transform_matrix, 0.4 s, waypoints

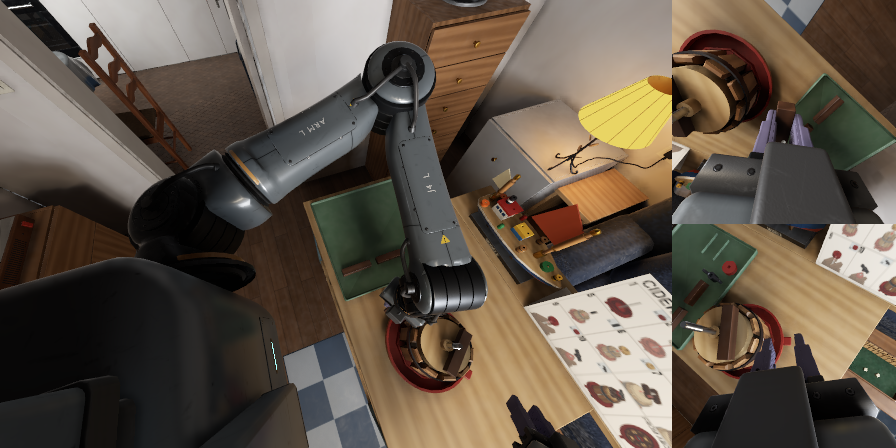R 500 -195 248, 43 44 -79, 72 -69 0, 30. L 339 72 229, 0 0 -100, -47 88 0, 23. Base. Camera 180 59 824, 14 42 -90, 95 -32 0
right matrix: 0.547 0.721 0.425 0.500 0.568 -0.693 0.444 -0.195 0.615 -0.002 -0.789 0.248; gripper: 0.030
left matrix: -0.882 -0.471 0.001 0.339 -0.470 0.882 0.002 0.072 -0.002 0.002 -1.000 0.229; gripper: 0.023
base: 0.000 0.000 0.000

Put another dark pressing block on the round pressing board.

right matrix: 0.547 0.721 0.425 0.500 0.568 -0.693 0.444 -0.195 0.615 -0.002 -0.789 0.247
left matrix: -0.819 -0.573 0.002 0.381 -0.573 0.819 0.004 -0.023 -0.004 0.003 -1.000 0.243; gripper: 0.000
